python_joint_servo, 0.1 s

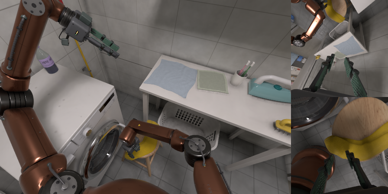R joints 92 -2 -92 67 -100 76 9, 418 203 526, 0 -11 -99, 99 -15 2, 50. L joints 72 90 -8 94 121 -94 -18, 633 384 1137, 40 -58 -71, 83 55 1, 40. Torso joints 190. Camera 230 34 1476, 54 26 -80, 44 -90 0
right.servo_j([1.603, -0.037, -1.612, 1.164, -1.748, 1.333, 0.157])
right.gripper.move(0.050)
left.servo_j([1.250, 1.568, -0.133, 1.638, 2.104, -1.635, -0.307])
left.gripper.move(0.040)
torso.move(0.190)

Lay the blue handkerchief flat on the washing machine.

right.servo_j([1.663, 0.142, -1.537, 1.403, -1.779, 1.316, 0.293])
right.gripper.move(0.047)
left.servo_j([1.276, 1.504, -0.192, 1.637, 2.023, -1.612, -0.296])
